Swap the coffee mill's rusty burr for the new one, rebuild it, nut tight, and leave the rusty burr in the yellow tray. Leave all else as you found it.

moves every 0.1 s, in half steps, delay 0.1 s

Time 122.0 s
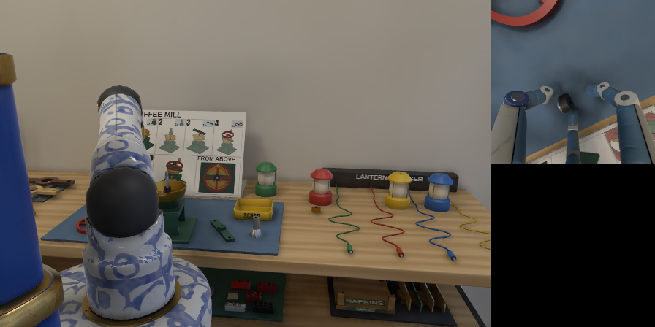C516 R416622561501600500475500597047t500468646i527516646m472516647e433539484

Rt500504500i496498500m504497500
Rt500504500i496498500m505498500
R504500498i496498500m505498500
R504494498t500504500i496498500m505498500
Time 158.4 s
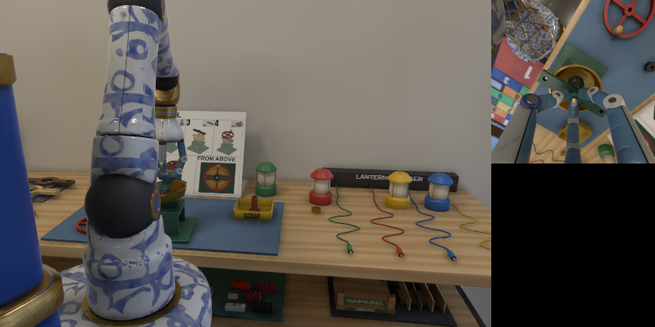C516 R449587512499600492507508599016t500485646i515509647m486508647e455489444

R504510500
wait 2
Rt500502499i490497496m510498496
Rt500501500i499500500m501500500
Rt500499500i501501500m499501500
R504498502t500498500i502501500m498501500
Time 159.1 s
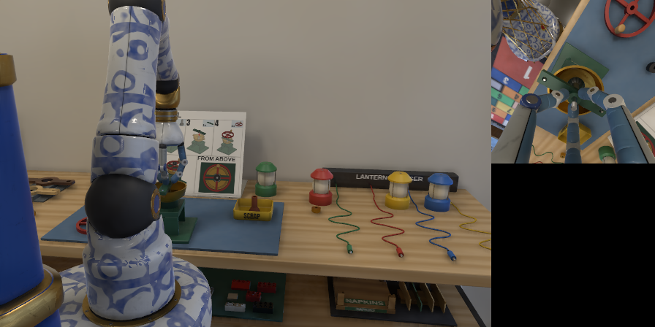C516 R449589512499600492507508599017t500484646i515509647m486509648e455490445

R504492502t500498499i502501499m498501499
R502482500t500497500i502501500m498501500
R502464500t500491500i507504499m492504499
R498450502498498500500t500486501i511506500m488506500
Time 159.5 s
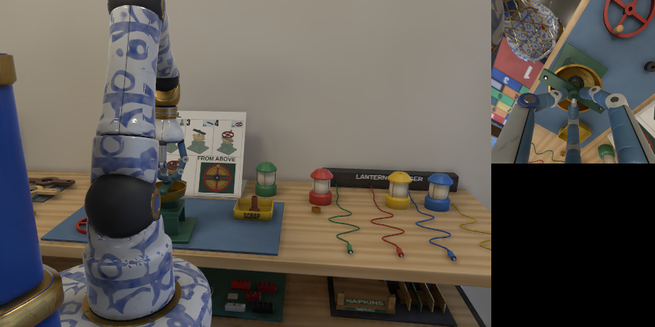C516 R449586512499600492507508599022t500482646i517510647m484510647e455489444

R477448506500496500500t500483501i514508500m485508500
R453456510500494502500t500482500i515508500m485509500
R426476516502490502500t500482500i515509500m484509500
R408500521502486500500t500482500i516509500m484509500
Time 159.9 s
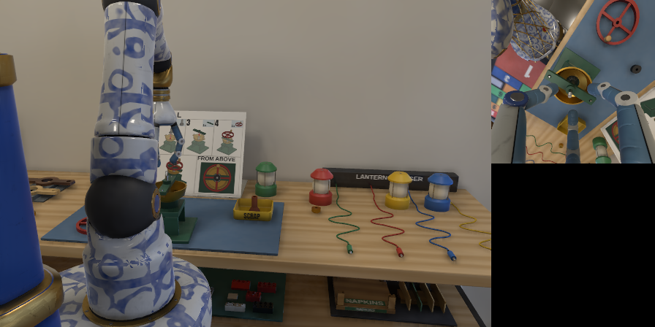C516 R443575513499600492504508600056t500463647i531518647m469518647e453488441

R402520520502484500500t500482500i516509499m484509499
R404536520504484502500t500483500i516509499m484509499e453522536
R410550519506484502500t500483499i516509499m484510499
R416560517506482502500t500488500i513507500m487508500
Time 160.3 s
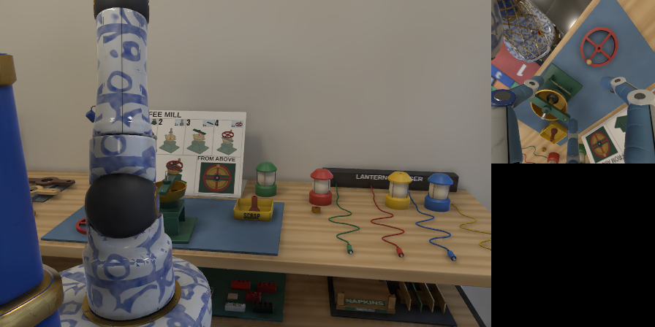C516 R422578518500600494493506600101t500440647i550529647m450529647e447491447

R429572514506484502500t500493500
R435584513504484502500
R451588510504486500500
R467590507506488500500
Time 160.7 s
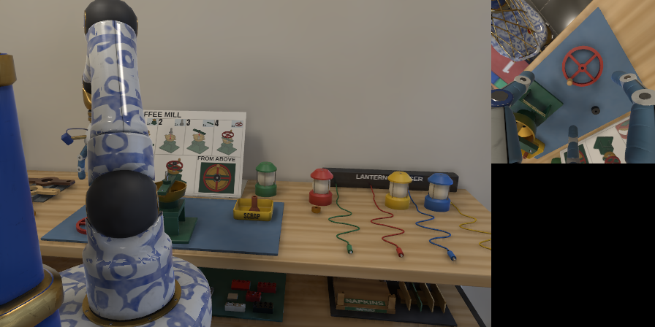C516 R405593521501600497480503598129t500428647i563536647m437537647e439498456

R482582505504490502500
R494570502502494502500
R502550500
R504532500
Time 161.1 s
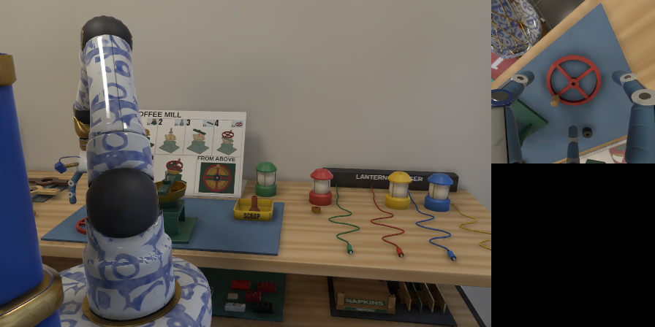C516 R399610522501600499473502596129t500428647i563536647m437537647e435504463

R504516500
R504506500
hold
hold
